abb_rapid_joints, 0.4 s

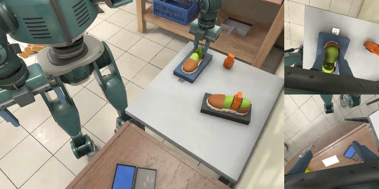R joints 96 48 -79 131 -77 99 -95, 318 -152 242, 0 0 -100, 0 100 0, 110. L joints 78 112 -102 122 82 -68 -59, 230 487 66, 0 -2 -100, 93 36 0, 33. Torso joints 418. Base. Camera 715 -63 675, -54 28 -79, 52 85 -5
T_ROB_R: MoveAbsJ [95.9,47.7,-79.1,131.1,-76.9,98.7,-95.2], vmax, fine, tool0;
T_ROB_R: g_MoveTo 110.0;
T_ROB_L: MoveAbsJ [78.0,112.1,-102.0,121.6,82.5,-67.7,-58.8], vmax, fine, tool0;
T_ROB_L: g_MoveTo 33.2;
Set_torso [417.9];
Set_base [0.0,0.0,0.0];

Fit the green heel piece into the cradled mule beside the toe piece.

T_ROB_R: MoveAbsJ [96.2,47.5,-78.9,130.9,-76.5,99.0,-95.1], vmax, fine, tool0;
T_ROB_L: MoveAbsJ [77.5,112.2,-101.9,121.2,82.6,-67.1,-59.4], vmax, fine, tool0;
T_ROB_L: g_MoveTo 0.0;
Set_torso [415.7];
Set_base [0.1,-0.2,0.0];
